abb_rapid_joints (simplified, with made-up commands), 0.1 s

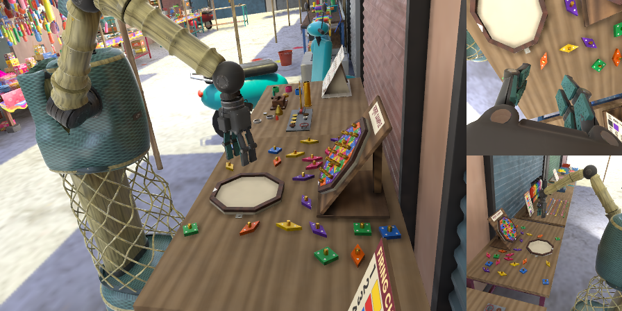R joints 141 11 -2 89 -9 -52 -62, 815 -341 266, -1 0 -100, 86 -50 -1, 60. Torso joints 641. Base. Camera 1219 -1226 707, -40 82 -41, 92 37 -15
MoveAbsJ [141.4,10.5,-1.9,89.3,-8.8,-52.1,-62.5], v10, fine, tool0;
g_MoveTo 60.2;
Set_torso [641.5];
Set_base [0.0,0.0,0.0];

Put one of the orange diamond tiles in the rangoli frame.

MoveAbsJ [141.8,10.5,-1.9,89.2,-8.8,-52.5,-62.5], v200, fine, tool0;
Set_torso [615.4];
